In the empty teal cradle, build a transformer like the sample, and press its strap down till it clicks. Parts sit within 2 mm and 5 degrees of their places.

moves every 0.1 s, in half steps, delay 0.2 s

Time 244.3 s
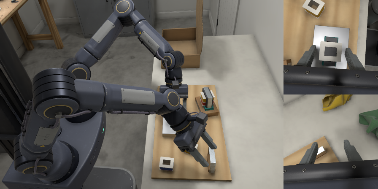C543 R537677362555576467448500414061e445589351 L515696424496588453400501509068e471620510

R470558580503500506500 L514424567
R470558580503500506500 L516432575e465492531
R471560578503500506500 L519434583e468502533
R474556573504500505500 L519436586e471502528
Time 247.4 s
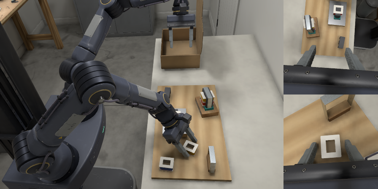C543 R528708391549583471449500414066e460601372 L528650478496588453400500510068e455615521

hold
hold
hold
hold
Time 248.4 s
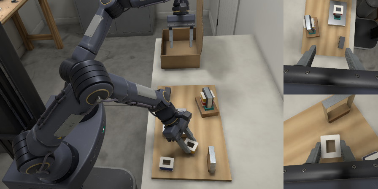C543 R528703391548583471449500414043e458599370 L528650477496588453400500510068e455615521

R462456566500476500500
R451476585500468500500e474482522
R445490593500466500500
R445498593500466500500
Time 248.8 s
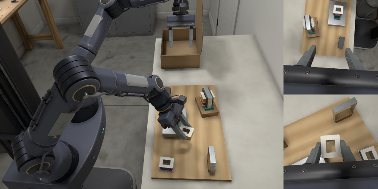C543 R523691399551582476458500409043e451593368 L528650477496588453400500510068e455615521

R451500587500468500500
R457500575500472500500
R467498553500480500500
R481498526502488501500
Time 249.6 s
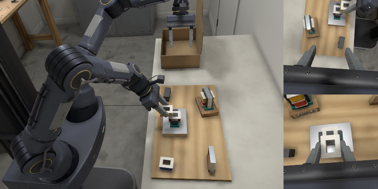C543 R509690425556583495491500400043e447591375 L528650477496588453400500510068e455615521

R541508495
R528510495
R514508496
R503506499
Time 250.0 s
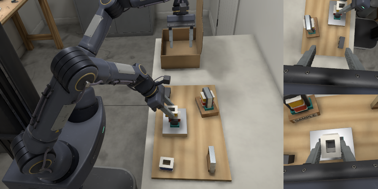C543 R515691425556583495491500400043e450593376 L528650477496588453400500510068e455615521

R498504499
R498504499498500499519
hold
hold
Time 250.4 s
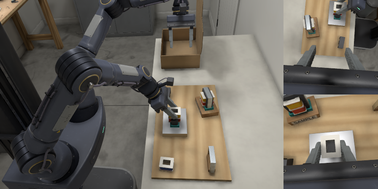C543 R517693425556583495491500400043e451594376 L528650477496588453400500510068e455615521

hold
hold
hold
hold
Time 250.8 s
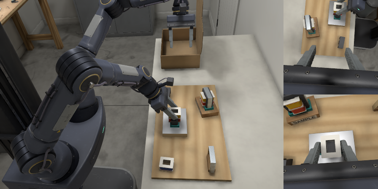C543 R517693425556583494491500400055e452594377 L528650477496588453400500510068e455615521

hold
R496472498
R496448503
R494442519501502498500
R492460544500504496529
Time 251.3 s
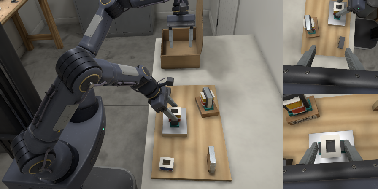C543 R517692425556583494491499400062e451594376 L528650478496588453400500510068e455615521

R488484576499506493500
R485506599499508490500
R483520607499510490500
R484526610499510490500
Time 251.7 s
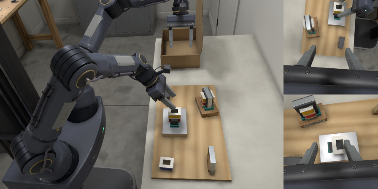C543 R515683434558581493488500401062e449593380 L528650477496588453400500510068e455615521

R484532605499508490500
R485538594500508491500
R488542568499506493500
R491542541
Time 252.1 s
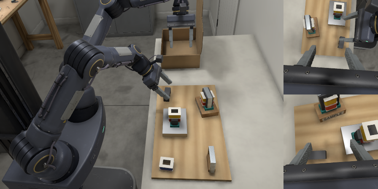C543 R512689456563577488481500402091e449603401 L528650478496588453400500510068e455615521

R495526518
R497508505501500498500
hold
hold
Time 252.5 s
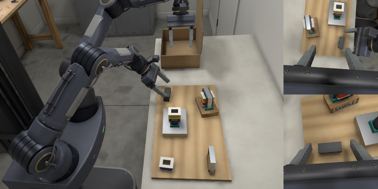C543 R511697467564575485478499402091e449611412 L528650477496588453400500510068e455615521

R504518500500498500497
R509536500
R507544499500498500500
R501532498
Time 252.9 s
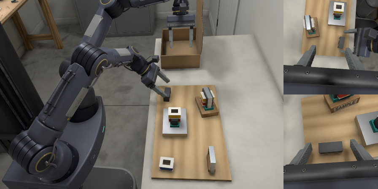C543 R511698467565575486479500402091e449612413 L528650477496588453400500510068e455615521

R496518498
R498506499
hold
R499498497502500501464
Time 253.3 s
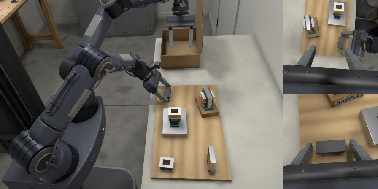C543 R512705467565575486480500402088e450616415 L528650477496588453400500510068e455615521

hold
hold
hold
hold
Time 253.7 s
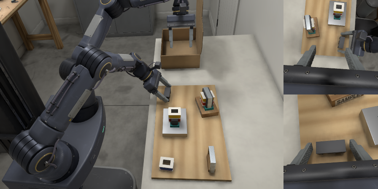C543 R512706467565575487480500402088e451616415 L528650477496588453400500510068e455615521

hold
hold
hold
R496468498
R496436498
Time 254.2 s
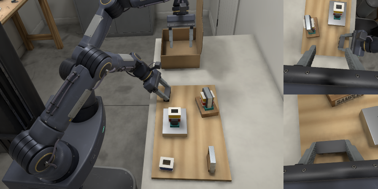C543 R512706467565575487480500402065e451616415 L528650477496588453400500510068e455615521

R498406492
R495398479500498500500e482446463
R493412451500496500500
R488438421499494497500
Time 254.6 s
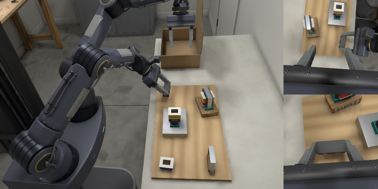C543 R512695467565575487480500402065e449611411 L528650477496588453400500510068e455615521

R487468398500492500500
R486488388500492500500
R484498382500492500500
R483502388500492500500
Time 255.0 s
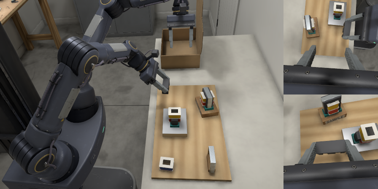C543 R511682453566575490484501401065e446597396 L528650477496588453400500510068e455615521

R486500404499494502500
R490500431499496502500
R493500462
hold
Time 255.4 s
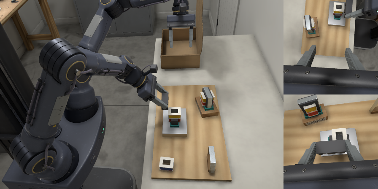C543 R508682430566575494490501401065e442588380 L528650477496588453400500510068e455615521

hold
hold
R521498495508498502500
R543502492517498507500
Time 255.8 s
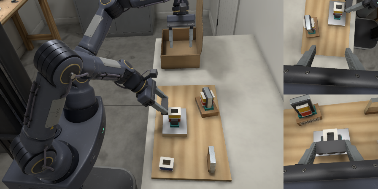C543 R508682426565575494490500400065e441587376 L528650478496588453400500510068e455615521

R550506488518500510500
R539508491514500508500
R520508497509500505500
R503508499
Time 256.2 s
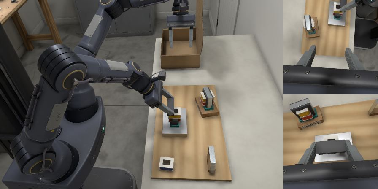C543 R515683424562578501491508401065e445589372 L528650477496588453400500510068e455615521

hold
R496500498
R500498496
hold
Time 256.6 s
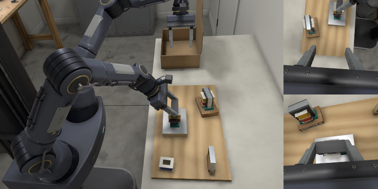C543 R517685424560580504491511401065e447590371 L528650478496588453400500510068e455615521

R500500496496500498500
R498502499494500494500
R495502502487500491500
R494502503483500489500
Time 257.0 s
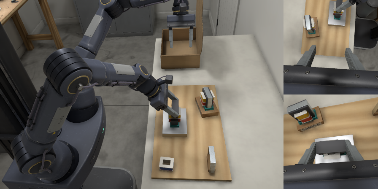C543 R518685424560580503491511401065e447590371 L528650477496588453400500510068e455615521

R496502503486500492500
hold
hold
hold
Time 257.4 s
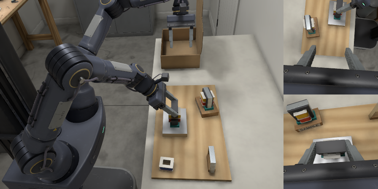C543 R517686425565576496491502400065e446591377 L528650478496588453400500510068e455615521

R495514497
R495528497498500499500
R495526497
R498512499500500500518
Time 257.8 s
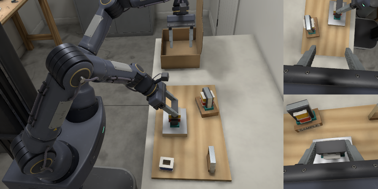C543 R517687425565575495491501400065e447591378 L528650477496588453400500510068e455615521

hold
hold
hold
hold
